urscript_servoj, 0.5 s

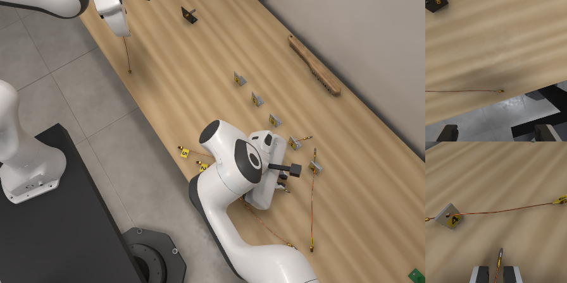R joints -36 82 85 114 -119 110 -54, 648 -163 62, 42 -54 -73, -79 -61 -1, 15. L joints 61 -30 -71 135 -30 56 -190, 533 468 211, 7 -6 -100, -33 -94 3, 80. Camera 402 -320 954, 16 37 -91, 83 -55 -8
servoj([-0.6321, 1.4385, 1.4907, 1.9925, -2.0831, 1.9174, -0.9396]) # right
rq_move(207) # right
servoj([1.0687, -0.5300, -1.2414, 2.3515, -0.5306, 0.9831, -3.3126]) # left
rq_move(0) # left

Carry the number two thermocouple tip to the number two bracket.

servoj([-0.5079, 1.4230, 1.4855, 1.8464, -1.9409, 2.0318, -0.7618]) # right
